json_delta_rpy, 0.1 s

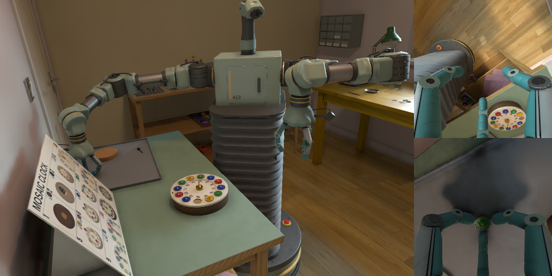R 424 -611 806, 0 0 -100, -93 37 0, 35, tips 0 -26 133, 22 13 133, -22 13 133. L 410 187 947, 0 0 -100, 90 44 0, 80, tips 0 48 147, 42 -24 147, -41 -24 146. Base. Camera 1308 112 1368, -89 -22 -39, -21 97 -6

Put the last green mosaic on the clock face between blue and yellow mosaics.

{}
